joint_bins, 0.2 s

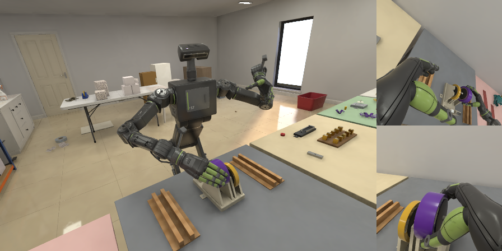R joints 60 51 -58 82 107 -34 5, 615 -179 130, 9 71 -70, 94 17 29, 96, tips 20 -11 123, 21 101 124, 3 101 125, -12 116 117, -29 113 96. L joints 46 54 -1 135 76 -87 123, 420 185 348, 34 -90 -29, -81 -43 39, 96, tips 15 12 123, 21 -106 124, 4 -106 125, -13 -107 122, -28 -104 102. Torso joints 403. Base. Camera 1112 -463 580, -86 33 -39, 38 92 -7

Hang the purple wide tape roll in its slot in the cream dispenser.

124 126 124 123 137 134 115 217 128 128 128 128 128 128 128 128 128 128 128 128 128 128 128 128 128 128 128 128 128 128 255 128 128 128 128 128 128 128 128 128 128 128 128 128 128 128 128 128 128 128
